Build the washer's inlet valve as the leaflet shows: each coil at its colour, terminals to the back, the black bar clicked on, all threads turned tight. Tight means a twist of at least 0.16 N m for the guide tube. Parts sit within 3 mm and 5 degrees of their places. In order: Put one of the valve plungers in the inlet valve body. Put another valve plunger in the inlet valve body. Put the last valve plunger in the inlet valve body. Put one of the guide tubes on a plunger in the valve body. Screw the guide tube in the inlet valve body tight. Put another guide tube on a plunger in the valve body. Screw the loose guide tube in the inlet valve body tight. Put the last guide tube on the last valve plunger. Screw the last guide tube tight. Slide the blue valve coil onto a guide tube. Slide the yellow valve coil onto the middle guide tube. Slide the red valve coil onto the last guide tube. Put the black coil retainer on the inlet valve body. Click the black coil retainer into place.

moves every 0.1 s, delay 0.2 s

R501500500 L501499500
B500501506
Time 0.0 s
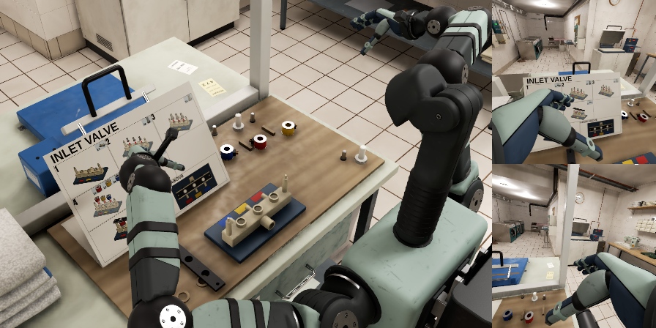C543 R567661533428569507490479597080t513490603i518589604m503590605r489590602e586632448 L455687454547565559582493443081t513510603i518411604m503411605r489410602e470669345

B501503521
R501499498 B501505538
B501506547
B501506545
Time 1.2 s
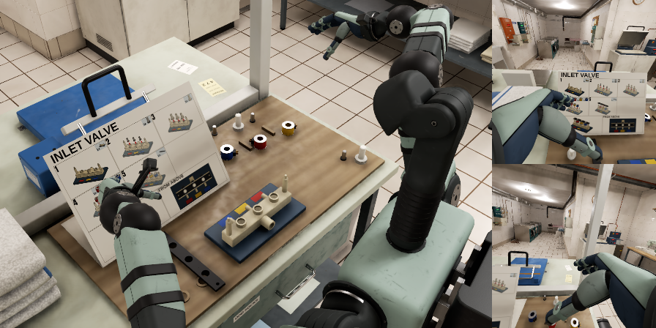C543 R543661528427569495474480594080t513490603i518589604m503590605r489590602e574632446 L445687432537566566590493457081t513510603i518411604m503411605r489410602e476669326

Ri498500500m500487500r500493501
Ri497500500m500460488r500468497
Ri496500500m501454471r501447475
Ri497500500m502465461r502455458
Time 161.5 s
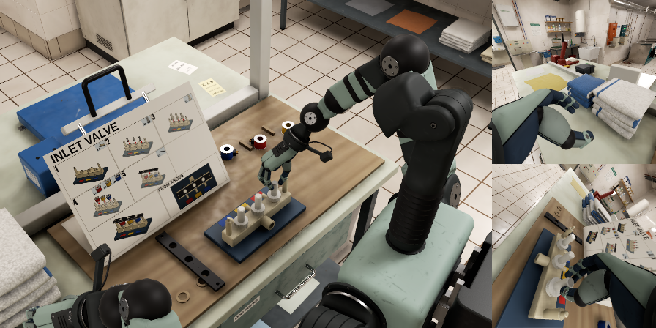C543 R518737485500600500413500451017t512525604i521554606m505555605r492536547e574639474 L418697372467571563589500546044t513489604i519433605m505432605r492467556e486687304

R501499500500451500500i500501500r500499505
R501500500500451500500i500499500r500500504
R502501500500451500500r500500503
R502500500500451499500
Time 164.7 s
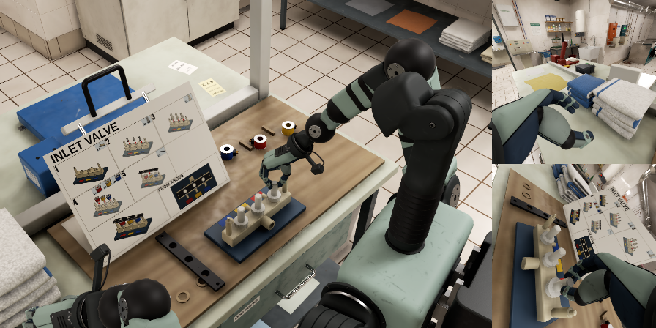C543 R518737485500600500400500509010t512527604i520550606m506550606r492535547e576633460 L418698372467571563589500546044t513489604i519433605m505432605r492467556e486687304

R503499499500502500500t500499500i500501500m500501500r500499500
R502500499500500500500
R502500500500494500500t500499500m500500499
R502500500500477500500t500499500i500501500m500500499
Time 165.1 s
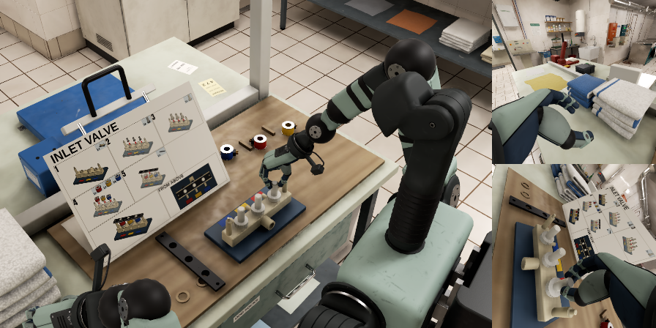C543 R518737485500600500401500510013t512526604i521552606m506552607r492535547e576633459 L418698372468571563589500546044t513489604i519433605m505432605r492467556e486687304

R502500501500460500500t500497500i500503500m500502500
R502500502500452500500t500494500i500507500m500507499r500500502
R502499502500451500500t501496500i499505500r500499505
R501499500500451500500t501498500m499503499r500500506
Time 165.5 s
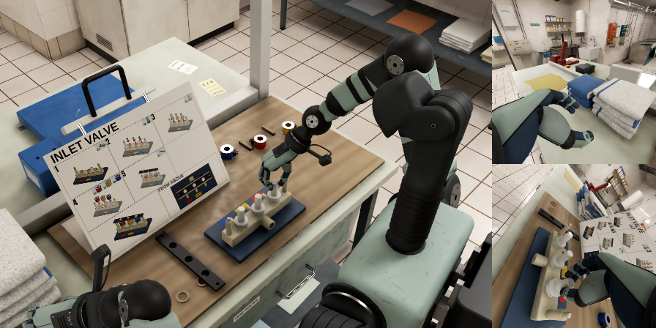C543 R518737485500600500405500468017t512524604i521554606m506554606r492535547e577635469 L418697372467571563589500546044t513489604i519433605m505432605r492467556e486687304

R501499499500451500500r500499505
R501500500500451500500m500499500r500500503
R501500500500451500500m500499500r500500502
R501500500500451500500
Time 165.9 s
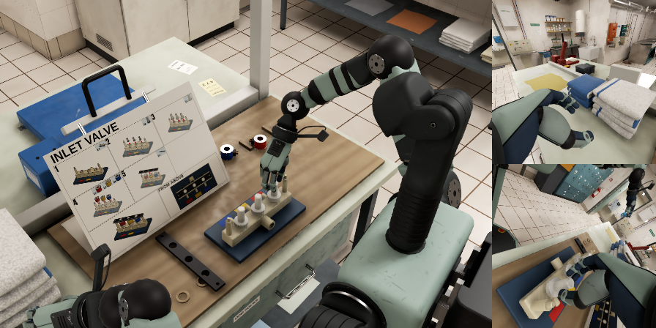C543 R518737485500600500452500412025t512521604i520558606m505559605r492534554e572643480 L418698372467571563589500546044t513489604i519433605m505432605r492467556e486687304

R502500500500451500500
R502500500500451499500
R501500500500452499500t500501500i500497499m500499500
R501500500501452500500t500504500i500494499m500495500
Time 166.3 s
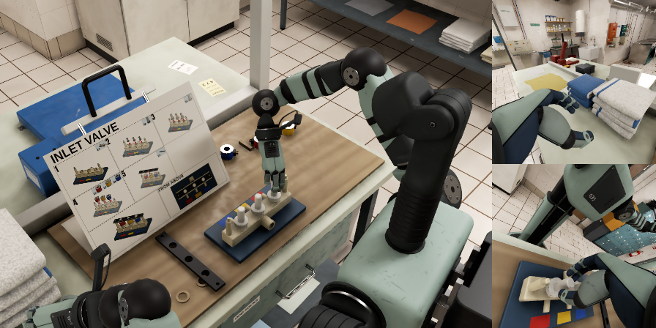C543 R518737485500600500533500406024t512521604i520558606m505558605r492534555e558654483 L418698372467571563589500546044t513489604i519433605m505432605r492467556e486687304

R502500499501455500500t500504500
R502500499500471500500t500504500i500496500m500495500
R502500500500488500500t500504500i500497500m500495500
R503500501500498500500i500501500m500495500
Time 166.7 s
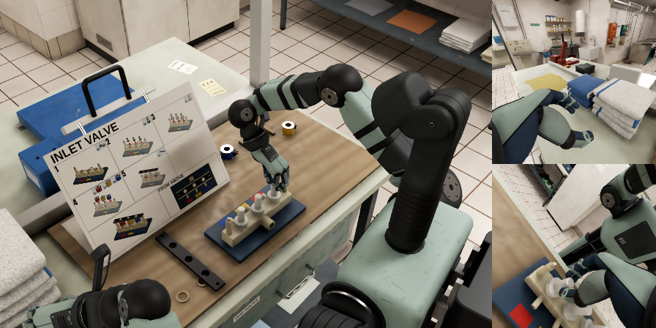C543 R518737485500600500581500442015t513525604i520552605m505553605r492534555e547658475 L418698372467571563589500546044t513489604i519433605m505432605r492467556e486687304

R503500501500506500500t500499500m500497500
R502500501500525500500t501505499i500498500m500498499
R502500501500543500500t501511497i499495499m500496498r500500498
R502500501500552500500t502515495i499493498m500494496
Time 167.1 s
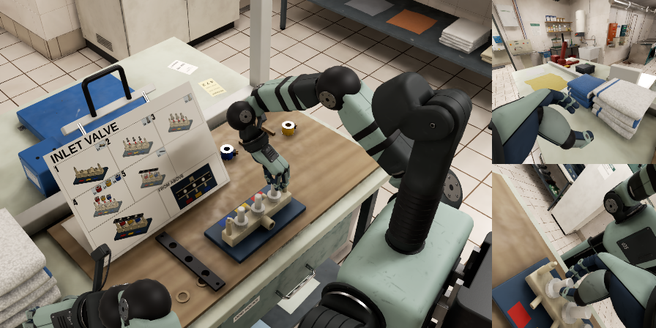C543 R518737485500600500573500432014t512525604i520553605m505551606r492534555e550657478 L418698372467571563589500546044t513489604i519433605m505432605r492467556e486687304

R502499500500554500500t503513496m499493496r500500497
R502499500500554501500t504513496i499493498m499491496
R502499500500554501500r500500498
R502499500500554500500r500500498
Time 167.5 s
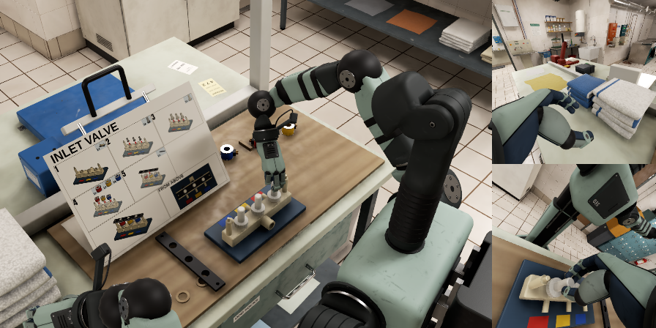C543 R518737485500600500513500401011t511528604i520551605m505552605r492534553e559653483 L418697372468571563589500546044t513489604i519433605m505432605r492467556e486687304

R502499500500554500500m500492497r500500498
R502499500500554501500
R502499500500554501500t505513496r500500498
R502499500500553501500
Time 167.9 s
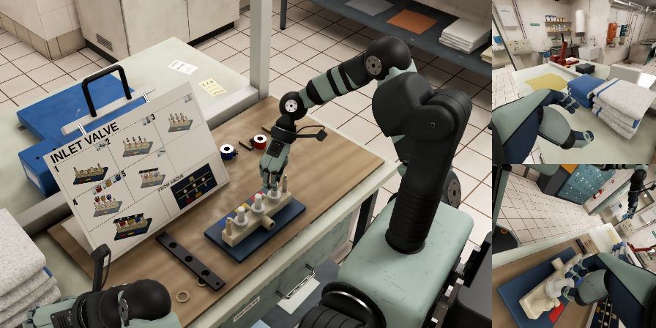C543 R518737485501600500430500429011t511527604i520550605m505551605r492534550e574641478 L418698372467571563589500546044t513489604i519433605m505432605r492467556e486687304

R502499500500552500500
R502499500500542500500r500501499
R502499499500530501500
R502499500500517501500
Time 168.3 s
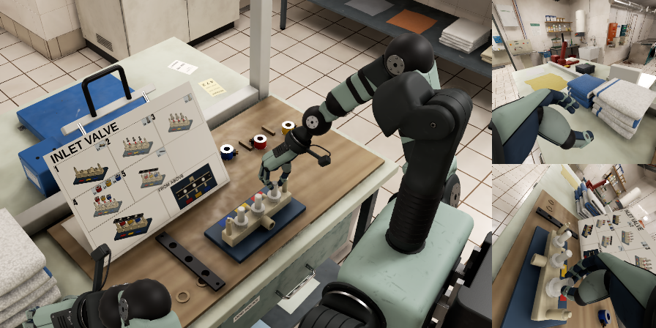C543 R518737485501600500401501488011t512528604i520551605m505551605r492534549e577635468 L418698372467571563589500546044t513489604i519433605m505432605r492467556e486687304

R502499500
Rr500501499
hold
Rt503510497i499495498m500494497
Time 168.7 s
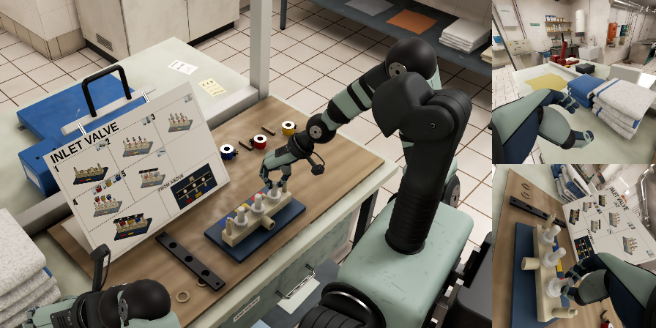C543 R518737485500600500400500509011t512527604i520551605m505551605r492536547e576633461 L418698372467571563589500546044t513489604i519433605m505432605r492467556e486687304

R502499500500501500500t501503499i500498499m500498499
Rt500499500i500501500m500501500r500499501
R501499499500499500500
R501500500500494500500t500499500i500501500
R502500500500477500500t500499500m500501500
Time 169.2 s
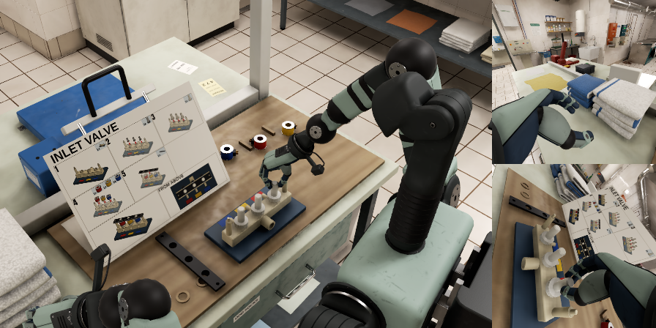C543 R518737485500600500401500510013t512527604i520552605m505552606r492536547e576633460 L418698372467571563589500546044t513489604i519433605m505432605r492467556e486687304

R502499501500460500500t500497500i500503500m500503500
R502500502500452500500t500495500i500505500m500506499r500500502
R501500502500451500500t501496500r500499504
R501500501501451500500m500502500r500499505
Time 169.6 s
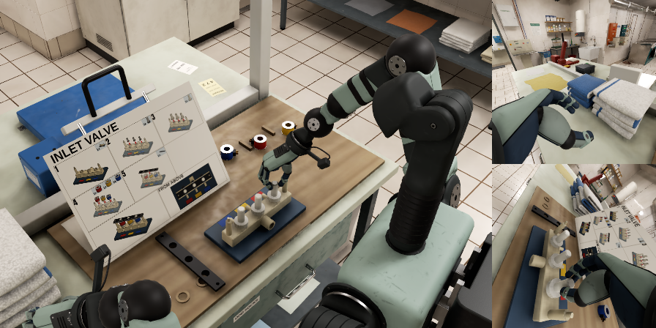C543 R518737484500600500403500477016t512525604i520553605m505554606r492535548e578636469 L418698372467571563589500546044t513489604i519433605m505432605r492467556e486687304

R501499500501451500500r500499505
R501499499500451500500
R502500500500451500500r500500502
R502500500500451499500
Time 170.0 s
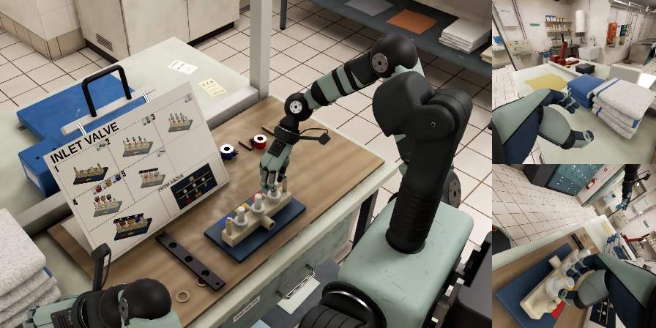C543 R518737485500600501444500417024t513521604i520557605m505558605r492534553e572643480 L418698372467571563589500546044t513489604i519433605m505432605r492467556e486687304

R502500500500452499500
R501500500500451500500
R501500500500451500500t500501500i500498500m500498500
R502500499500452500500t500504500i500495500m500495500
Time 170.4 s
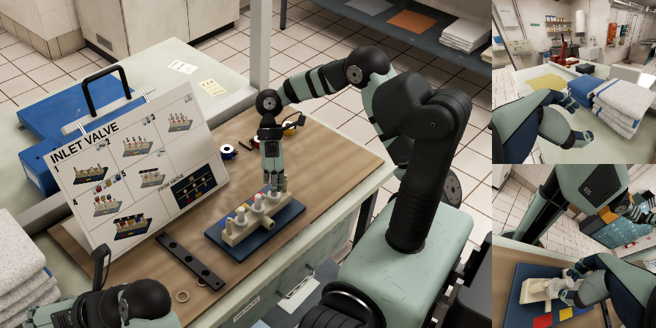C543 R518737485500600500515500401024t513521604i520557605m505558605r492534555e561652483 L418698372467571563589500546044t513489604i519433605m505432605r492467556e486687304

R502500499500455500500m500495500
R502500499501471499500t500504500i500495500m500494500
R502500500501488499500t500503500i500495500m500494500
R502500501500499500500t500503500i500495500m500494500
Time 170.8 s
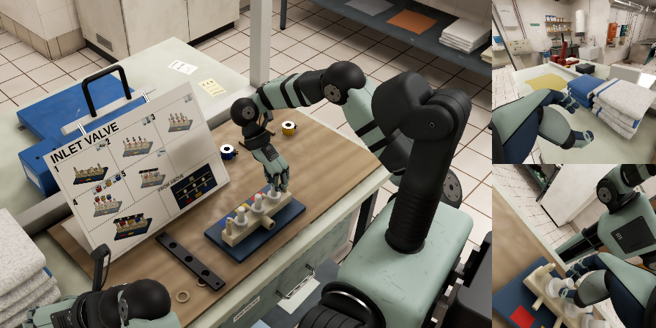C543 R518737485500600500580500440016t513524604i520553605m505553605r492534555e547658475 L418698372467571563589500546044t513489604i519433605m505432605r492467556e486687304

R502500501500506501500t500501500i499499500m500498499
R502500501500524501500t500506498i499497498m500496497r500500499
R502500501500543500500t501512496i498495497m500494496r500500497
R502500501499552500500t502514496i499494498m499493497
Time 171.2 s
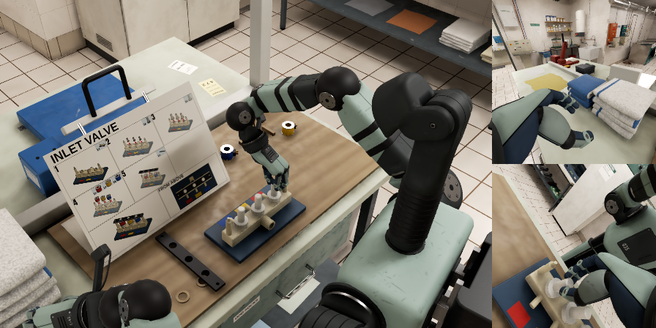C543 R518737485500600500578500438013t513525605i520551606m505551606r492534555e550657477 L418697372467571563589500546044t513489604i519433605m505432605r492467556e486687304

R502499501499554500500t503511497i499495499
R502499500500554500500t504511497m499492497r500500498
R502499500500554500500i499494498r500500498
R502499500500554501500r500500498
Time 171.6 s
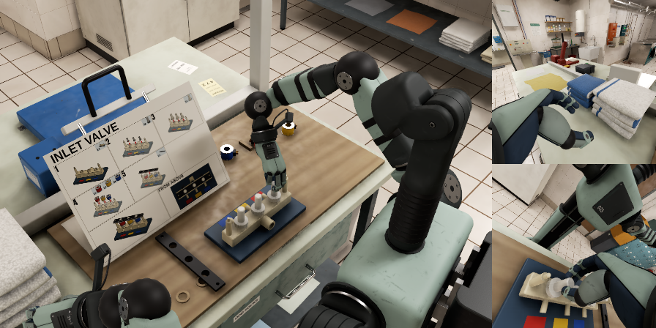C543 R518737485500600500523500403011t511527604i520550605m505551606r492534552e559653484 L418698372468571563589500546044t513489604i519433605m505432605r492467556e486687304

R502500500500554501500r500500498
R502499500500554500500
R502499500500554500500t504512496r500501498
R502500500500554500500
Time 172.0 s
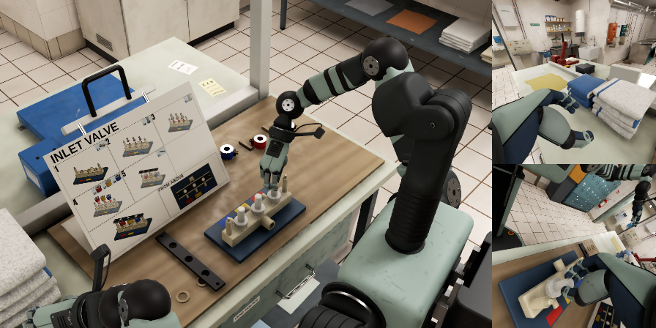C543 R518737485500600500446500416010t511527604i520550605m505550605r492534550e572644481 L418698372467571563589500546044t513489604i519433605m505432605r492467556e486687304

R502499500500552500500
R502499500500542500500
R502499500501530501500r500501499
R502499500501516501500
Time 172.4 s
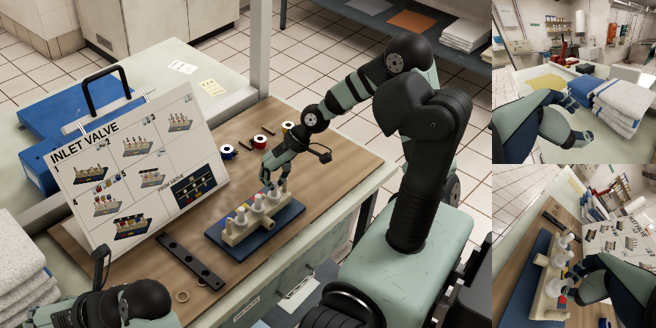C543 R518737485500600500401500488010t512527604i520550605m505550606r492535548e578634466 L418698372467571563589500546044t513489604i519433605m505432605r492467556e486687304

R502499500500505500500
hold
R502499500500500500500
Rt503508497i499495498m500494497
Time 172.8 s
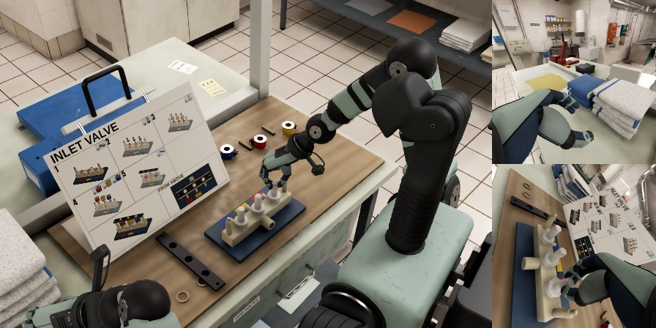C543 R518737485500600500400500509010t512527604i520550605m505550606r492536547e577633461 L418698372467571563589500546044t513489604i519433605m505432605r492467556e486687304

R502499499500501500500t501503499i499498499m500498499
R502500499500502500500t500499500i500501500m500501500
R502499499500500500500
R502499500500494500500t500499500i500501500m500501500
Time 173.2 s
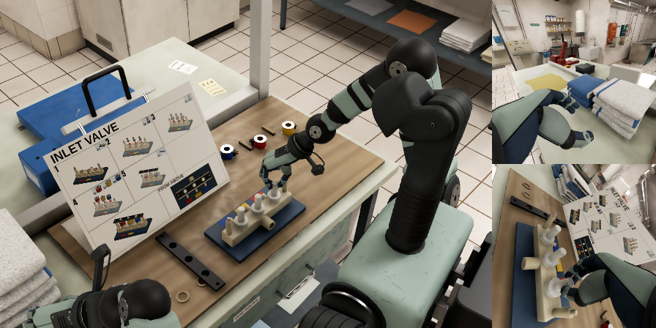C543 R518737485500600500400500509011t512527604i520551605m505551606r492536547e577633461 L418698372468571563589500546044t513489604i519433605m505432605r492467556e486687304

R502500501500477500500i500501500
R502500501500460500500t500497500i500503500m500502500
R502500502500452500500t500495500i500505500m500506499r500499502
R501500502500451500500m500506499r500499504
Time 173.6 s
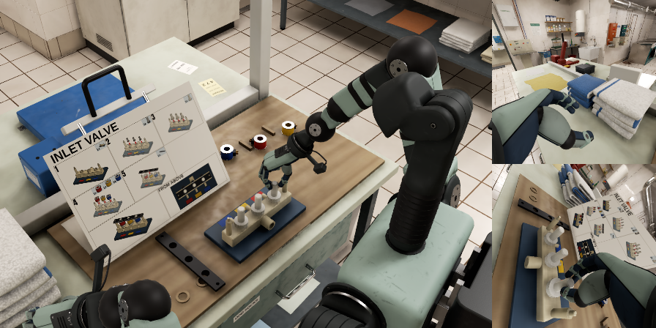C543 R518737484500600500400500495014t512525604i520552605m505553606r492536547e578634465 L418698372467571563589500546044t513489604i519433605m505432605r492467556e486687304

R501499500500451500500t501498500m501504499r500498505
R501499499500450500500t501500501m501500500r500499505
R501500500500451500500t501500501r500500504
R501500501500451500500r500500503
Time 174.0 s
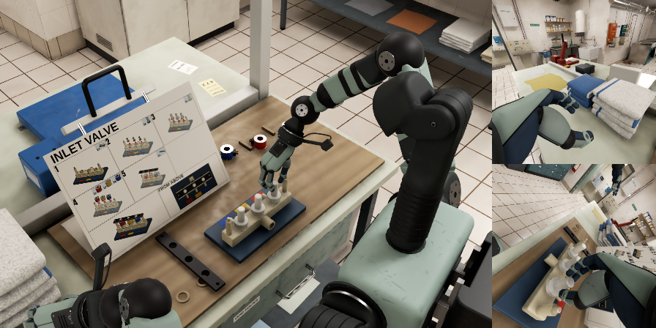C543 R518737485500600500436500423024t512521604i521557605m505559605r492534552e573643481 L418698372467571563589500546044t513489604i519433605m505432605r492467556e486687304

R502500500500451500500i499500500
R502500500500451500500
R502500500501452499500
R501500499501452499500t500503500i500498500m500498500
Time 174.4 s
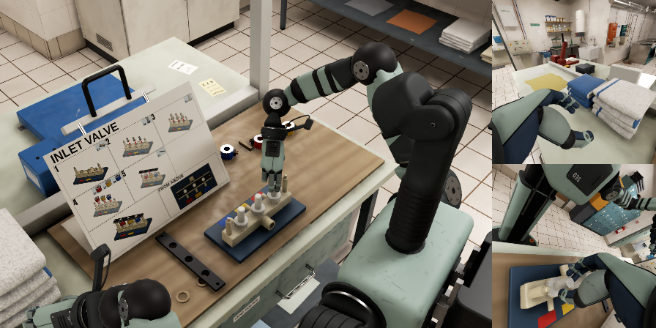C543 R518737485499600500506500400024t513521605i520557605m506558605r492534555e561652484 L418698372467571563589500546044t513489604i519433605m505432605r492467556e486687304

R501500499500451500500t500506500i500495500m500495500
R502500499500454500500
R502500500500471500500t500505500i500495500m500495500
R502500500500489500500t500501500i500495500m500495500
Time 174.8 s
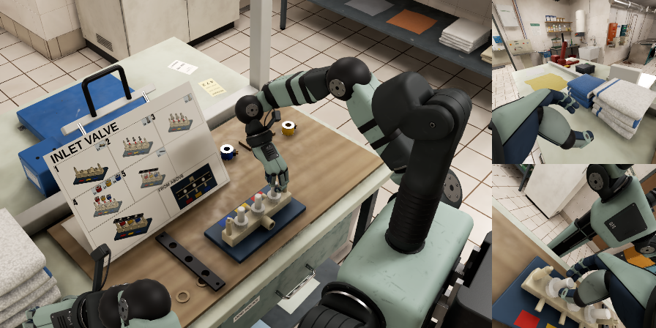C543 R518737485500600500572500430017t513525605i520554605m506555605r492534555e549657476 L418698372467571563589500546044t513489604i519433605m505432605r492467556e486687304

R503500500500499500500i500497500m500495500
R502500500500506500500t500507498i500498499m499499499
R502500501500524500500t500513496i499497498m499498498r500500498
R502500501500543500500m500497498
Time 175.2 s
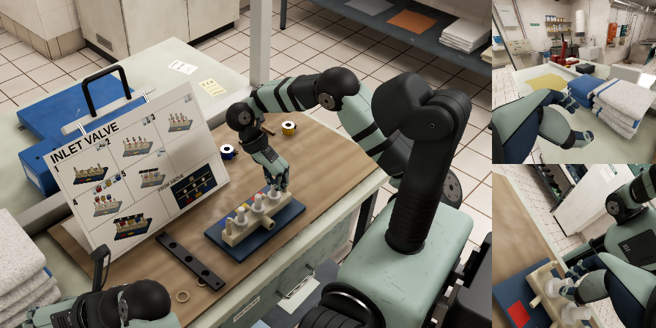C543 R518737485500600500583500444013t513525605i520551606m506551606r492534555e547658474 L418697372467571563589500546044t513489604i519433605m505432605r492467556e486687304

R502499501500552500500m500496498r500500497
R502499500500554500500t503510497i499496499m500495498
R502499499500554501500t504511497i499495499m500494498r500500498
R502499499500553501500t505512496i499494498m500493497r500500498
